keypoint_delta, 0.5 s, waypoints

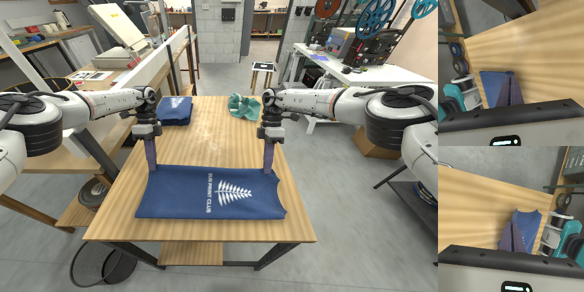R 180 466 338, 0 87 -49, 0 -49 -87, 4. L -253 467 354, 0 87 -48, 0 48 87, 4. Base. Head 0 45. Camera 1314, 0 71 71, 100 0 0

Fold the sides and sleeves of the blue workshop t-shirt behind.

R500511508499497494499501502 L502511510497497491497500500 B500500500
